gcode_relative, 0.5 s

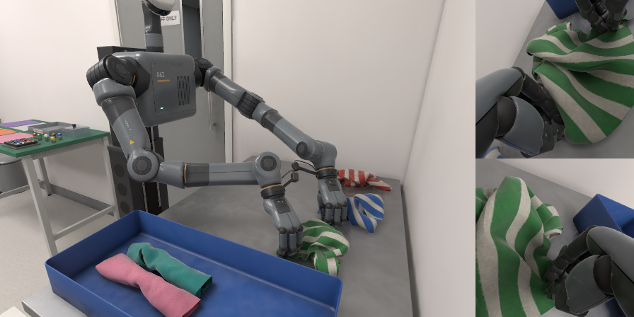R 645 -192 816, 3 -1 -100, 73 -68 3, 0, tips 17 45 120, 24 58 124, 6 56 124, -13 54 121. L 710 -27 816, 2 -2 -100, -59 81 -2, 0, tips 16 -44 121, 24 -56 124, 6 -53 123, -13 -52 121. Base. Camera 802 -756 1260, -45 83 -32, 88 48 0

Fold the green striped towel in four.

T1 G91 G1 X-3.3 Y0.0 Z11.8 A0.4 B0.7 C3.7 S0.0
T2 G91 G1 X-2.6 Y2.8 Z13.2 A0.4 B0.7 C3.6 S0.4
T2 M100 (index) 0.0 1.1 0.3
T2 M100 (middle) 0.0 1.0 -0.1
